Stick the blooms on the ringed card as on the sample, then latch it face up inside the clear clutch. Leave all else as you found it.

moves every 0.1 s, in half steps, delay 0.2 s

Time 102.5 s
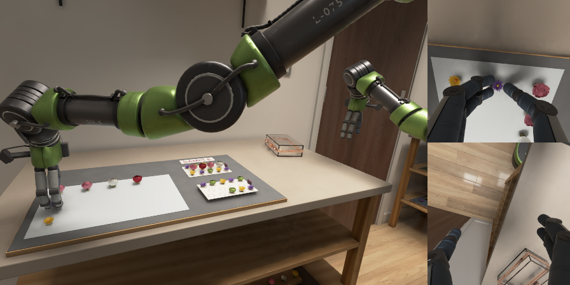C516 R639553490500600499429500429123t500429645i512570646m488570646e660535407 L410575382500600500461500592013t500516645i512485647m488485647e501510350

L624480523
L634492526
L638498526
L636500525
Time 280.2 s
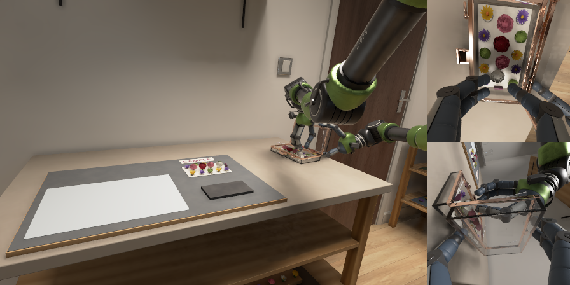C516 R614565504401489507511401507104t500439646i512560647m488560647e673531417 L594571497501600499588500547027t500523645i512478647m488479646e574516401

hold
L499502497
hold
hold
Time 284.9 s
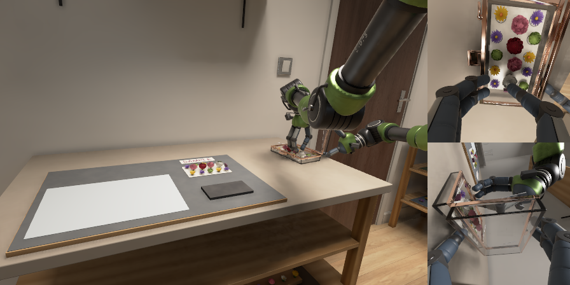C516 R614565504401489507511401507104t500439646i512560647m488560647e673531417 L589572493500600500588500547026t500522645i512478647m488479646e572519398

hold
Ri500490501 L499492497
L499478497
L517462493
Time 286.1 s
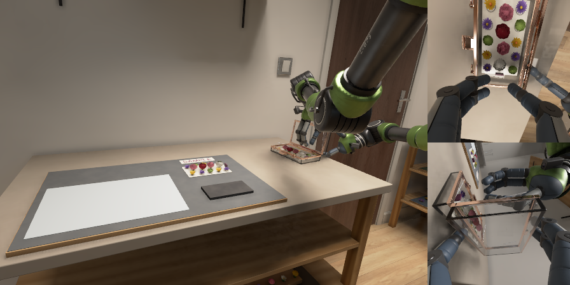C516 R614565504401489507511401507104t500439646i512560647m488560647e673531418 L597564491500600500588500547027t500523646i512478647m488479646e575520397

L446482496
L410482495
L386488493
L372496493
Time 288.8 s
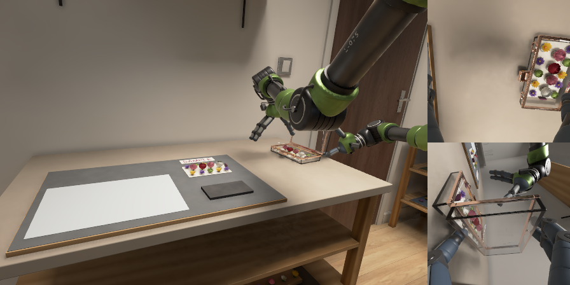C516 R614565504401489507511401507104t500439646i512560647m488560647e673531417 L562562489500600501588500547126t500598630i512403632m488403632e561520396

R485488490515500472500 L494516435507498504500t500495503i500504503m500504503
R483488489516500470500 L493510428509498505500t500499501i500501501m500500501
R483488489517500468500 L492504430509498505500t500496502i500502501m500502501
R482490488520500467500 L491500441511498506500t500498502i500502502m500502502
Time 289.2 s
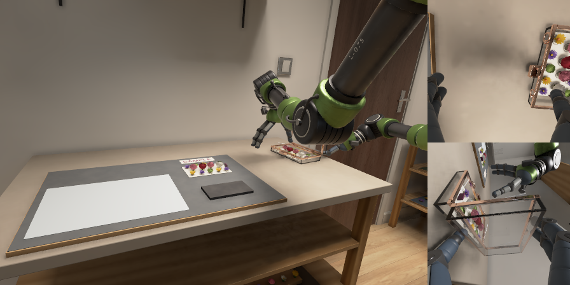C516 R613564503400501506499400501104t500439646i512560647m488560647e672533414 L560566482498600505588500548126t500589637i512412638m488413638e562526387

R480492487521500466500 L491498454510498507500t500498501i500502501m500504502
R478492486520500463500 L489496469511500508500t500495503i500504503m500506503
R478494486521500461500 L488496484511500508500t500500501i500501501m500501500
R476494485522500459500 L486496501513502509500t500501500
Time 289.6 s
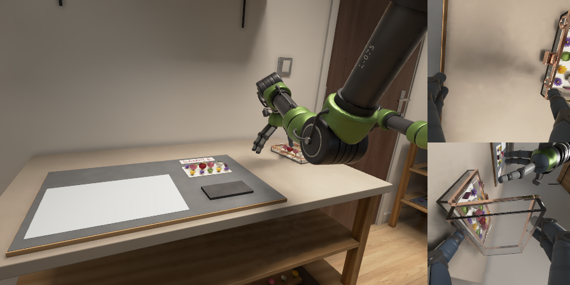C516 R610563502402519508480402490104t500439646i512560647m488560647e670535410 L559566472495599511587500549126t500586639i512414640m488415640e563533375

R476496485523500460500 L484494512513502509500
R476498485524500459500 L483494518512502511500
R476500485524500459500 L482494520512500511500m500499500
R476502485523500458500 L482494520512502511500
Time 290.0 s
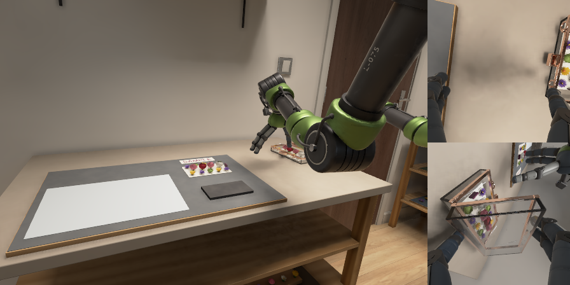C516 R606563500409540511458412479104t500439646i512560647m488560647e668536406 L556566471489598518588501548126t500585640i512416641m488416640e564535371

R478504486523500458500 L482494520512502511500
R478506486522498459500 L482494520513502509500
R478508486523498460500 L483494518513502509500
R480508487523500462500 L484494517510502510500
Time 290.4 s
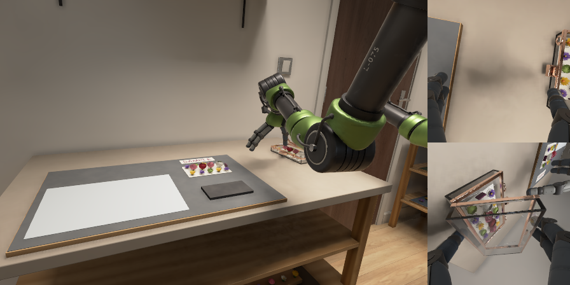C516 R602564498422560518438428468104t500439646i512560647m488560647e664537403 L553565475484596525588503547126t500586639i512415640m488415640e564535371

R480510487523500462500 L488494514510502510500
R482510488520500463500 L488496514509500509500
R483510489519500465500 L490500510510500507500
R485510490518500466500 L490508510508500506500
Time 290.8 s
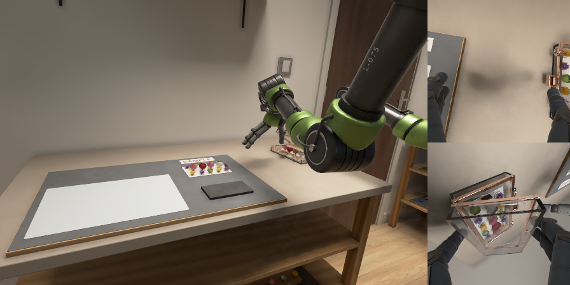C516 R599566496438574526423449460104t500439646i512560647m488560647e660537401 L550564479479593531588505547126t500586639i512415640m488415640e564535371

R487512491520500467500 L492516507506502506500
R487514491520500467500 L492522507504502505500
R487514491520498467500 L493526505504500505500
R489512492516498470500 L495526504504500505500
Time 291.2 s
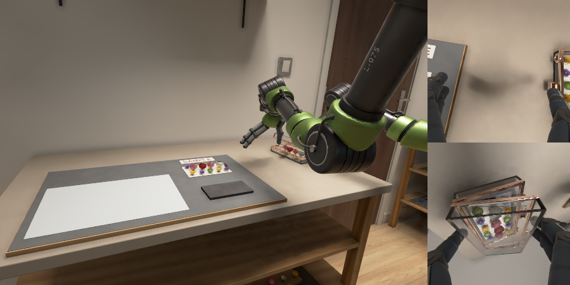C516 R597568495454582535415471456104t500439646i512560647m488560647e657537399 L549565481475590535588506547126t500586639i512415640m488415640e564535371

R492508494512500477500 L496524503
L499516502504500502500
L500508500
hold
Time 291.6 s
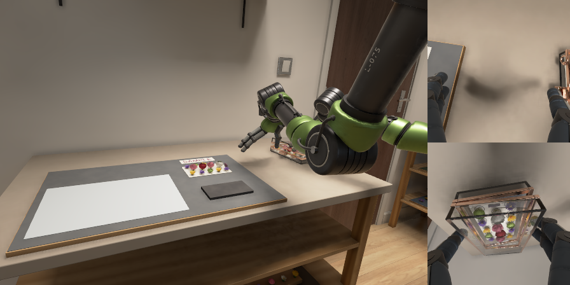C516 R595571494469585543412491454104t500439646i512560647m488560647e654536398 L547570482473589537588507547126t500586639i512415640m488415640e564535370

hold
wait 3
L503498499
hold
hold
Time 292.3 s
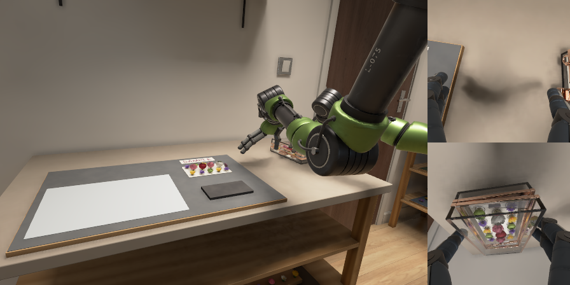C516 R595571494470585544412493454104t500439646i512560647m488560647e653536398 L547571482473588538588507547126t500586639i512415640m488415640e564535369

hold
R501500498502500496500 L510508503494500511500
R499500497503500495500 L518516505488500523500
R499502497503500495500 L523522508484502530500
R501502498503500495500 L522520510484500530500
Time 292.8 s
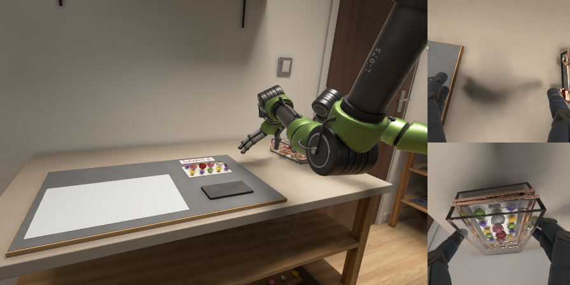C516 R595571494471585544411493454104t500439646i512560647m488560647e653536398 L548571483472588538588508547126t500586639i512415640m488415640e564535370

R501504498 L520514509489500521500
R501504498503498495500 L520506509
R501504498 L515498506500500500500
R501504498504500497500 L510494503504500493500
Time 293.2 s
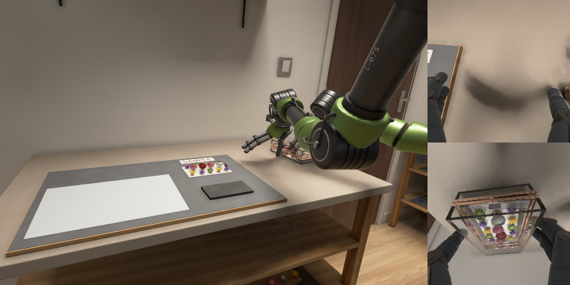C516 R595572494473585545411497454104t500439646i512560647m488560647e653536398 L551575484458586530585527545126t500586639i512415640m488415640e567534374

R501504498504500497500 L506490501506500489500
R501506498 L504488500506500489500
L508488502506500489500t500503498
L510490503506500489500
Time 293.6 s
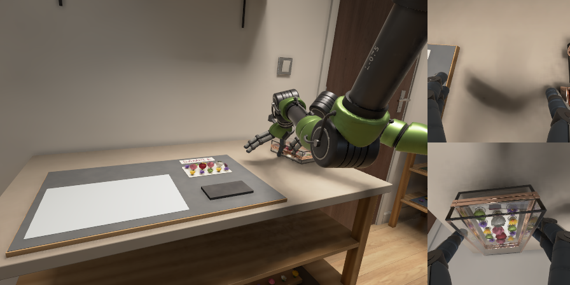C516 R595572494475585547411500454104t500439646i512560647m488560647e653536398 L553575485459586530586525545126t500584641i512415640m488415640e568533374

R499504497 L511492506505500491500t500503498
R496504495 L512494507504500493500
R494504494 L516494508
R492504494 L518494509t500503498
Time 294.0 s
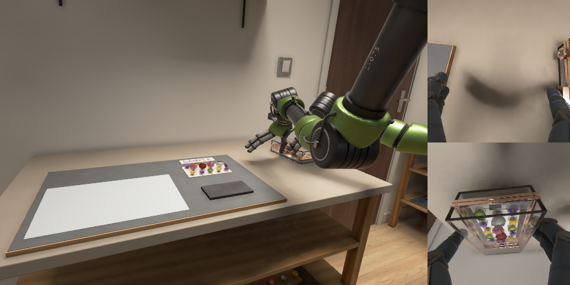C516 R595572494475585547411500453104t500439646i512560647m488560647e653536398 L554573486464587533587519546126t500585640i512415640m488415640e567534374

R492504494t500513502i500492501 L514496508
R494504494 Lt500507496
R499504497i500495501m500495501 L496498495501500498500t500509495
R503504499 L482496488502500496500t500511494
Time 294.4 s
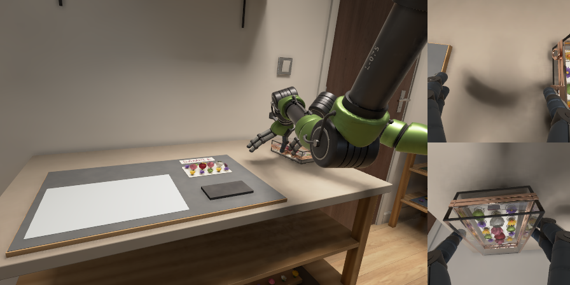C516 R595572494475585547411500454104t500436645i512557647m488557647e652536398 L556573487465588534587517546126t500580642i512415640m488415640e568533375

R504502500 L472492476505500491500t500512493
R504500500 L471484466508500489500
R503498499i500492501m500492501 L479476455509500487500t500502499
L487472448507500488500t500496503
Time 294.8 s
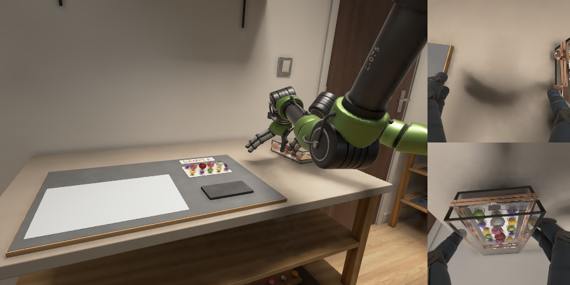C516 R595572494475585547411500454104t500438645i512559647m488559647e652536398 L554572486467588534588515546126t500588638i512415640m488415640e567534373

R501498498 L497476460
Lt500496503
hold
hold
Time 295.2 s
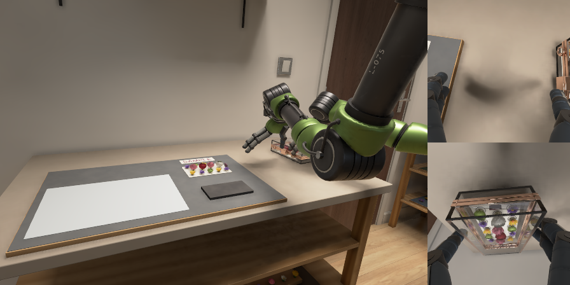C516 R595572494476585547411500454104t500439646i512560647m488560647e652536398 L551568478473588538588506546126t500588638i512415640m488415640e566537365

hold
R494498506500504500500 L492488519501506498500
R487498516500512500500 L484480543501514498500
R477498526500520500500 L473468572502524496500
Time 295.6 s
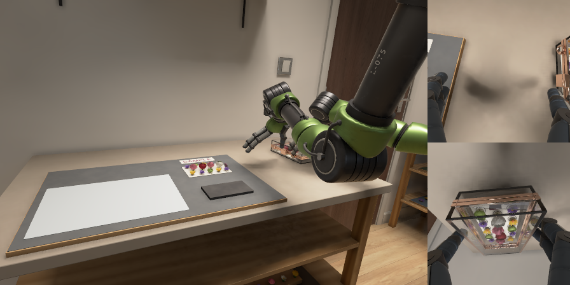C516 R595572494475585547411500454104t500439646i512560647m488560647e652536398 L551568477474589538588506546126t500586639i512415640m488415640e566537365

R469498536500526500500 L465464590502530496500
R465498545500532500500 L462456600502532496500
R460498549500536500500 L462454605503534495500
R461498547500536500500 L463452603503534495500
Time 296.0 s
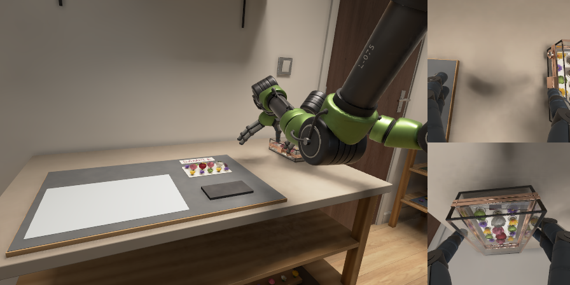C516 R591572499481585549407500464104t500439646i512560647m488560647e647533403 L547563490481589542594504534126t500586639i512415640m488415640e562532376

R463498544500534500500 L464456597503532495500
R471498537500528500500 L471462580502526496500
R478498529500522500500 L479470561502520496500
R488498518500514500500 L488480535501512498500
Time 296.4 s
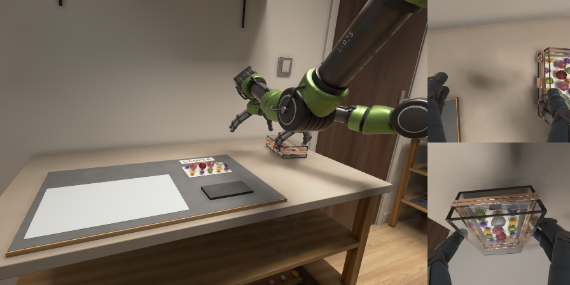C516 R585572507491585552401500484104t500439646i512560647m488560647e635524413 L541556507492589546599501515126t500586639i512415640m488415640e554519395

hold
L502494501500502500500
hold
hold
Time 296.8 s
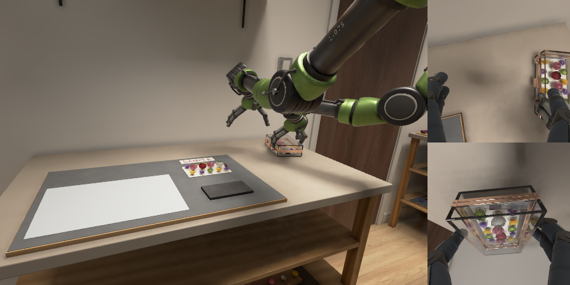C516 R582572511496585553400500492104t500439646i512560647m488560647e629517419 L539553514496589546600500508126t500586639i512415640m488415640e550510404

hold
Rt500506501i500495501m500495501
Rt500499500i500499500m500500501
Rt500498500i500502500m500502500
Rt500497500i500503500m500503500
Rt500497500i500504500m500503500
Rt500492500i500507500m500508500
Rt500492500i500507500 L501498498
Rm500506500
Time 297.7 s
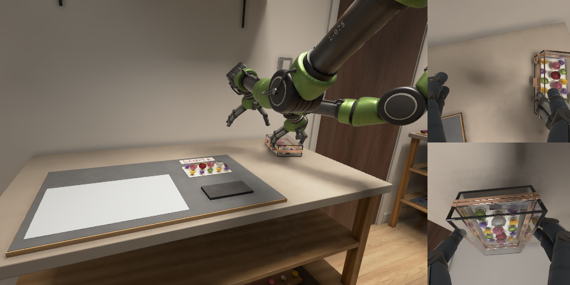C516 R583572511496585553400500492110t500436645i512563647m488563647e629517419 L539553514496589546600500508126t500586639i512415640m488415640e550510404

hold
Ri500501500
hold
R502496496
R504484488
R504464475
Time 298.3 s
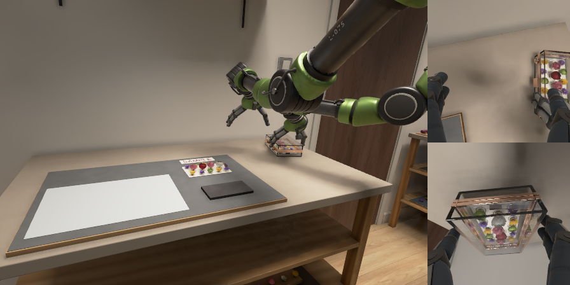C516 R583572511496585553400500492126t500428645i512571647m488571647e629517419 L539553514496589546600500508126t500586639i512415640m488415640e550510404

R506440460503500499500
R506424446506500501500
R507414436512500502500
R507406427520500501500
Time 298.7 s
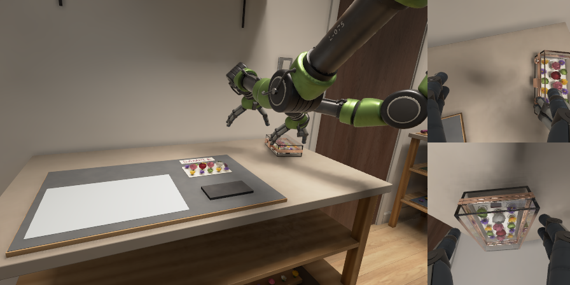C516 R583567508496585553400500492126t500428645i512571647m488571647e630519417 L539553514496589546600500508126t500586639i512415640m488415640e550510404

R508408425521502502500
R506418433520502501500
R506440451513502500500
R505466473507500499500
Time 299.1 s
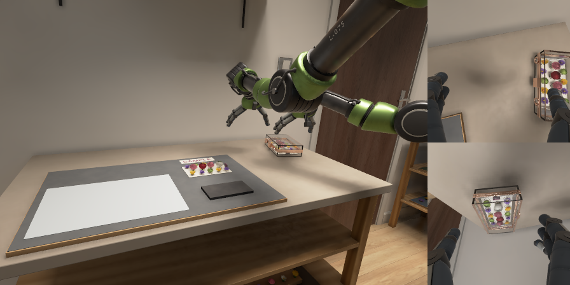C516 R584552496495580560400500492126t500428645i512571647m488571647e634526407 L539553514496589546600500508126t500586639i512415640m488415640e550510404

hold
hold
hold
hold
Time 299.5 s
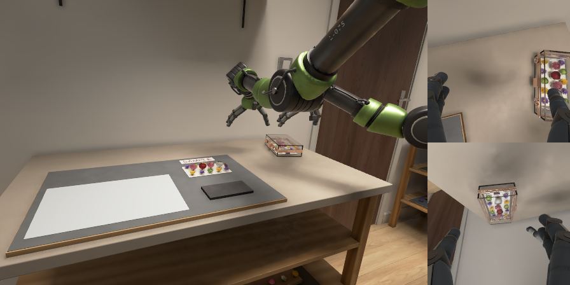C516 R584545490495576565400500492126t500428645i512571647m488571647e636528403 L539553514496589546600500508126t500586639i512415640m488415640e550510404

hold
hold
hold
hold
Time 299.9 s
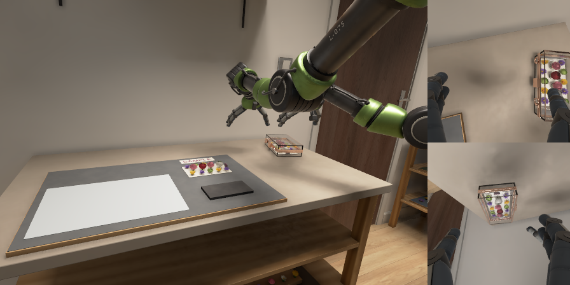C516 R584545491495576565400500492126t500428645i512571647m488571647e636528403 L539553514496589546600500508126t500586639i512415640m488415640e550510404

hold
hold
R501498498
hold
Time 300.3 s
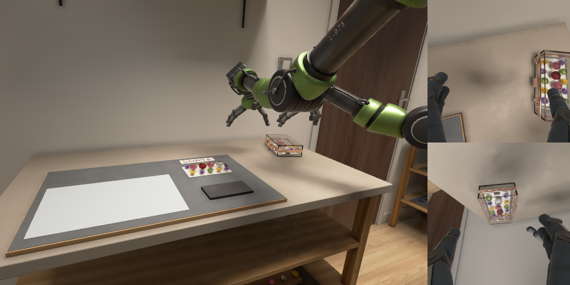C516 R584545491495576565400500492126t500428645i512571647m488571647e636528403 L539553514496589546600500508126t500586639i512415640m488415640e550510404

done
